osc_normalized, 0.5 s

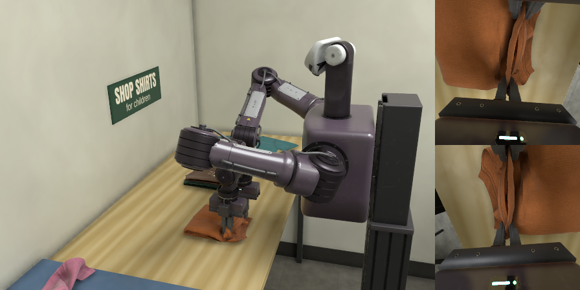R 350 -77 807, -1 0 -100, 100 -5 -1, 8. L 369 50 812, 5 0 -100, -100 6 -5, 5. Base. Camera 2 1158 1539, 31 -89 -35, -95 -32 -4

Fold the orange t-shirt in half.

[0.000, 0.000, 0.000, 0.000, 0.000, 0.000, 0.89, -0.067, 0.003, -0.006, -0.001, -0.031, 0.002, 0.38, 0.000, 0.000, 0.000]
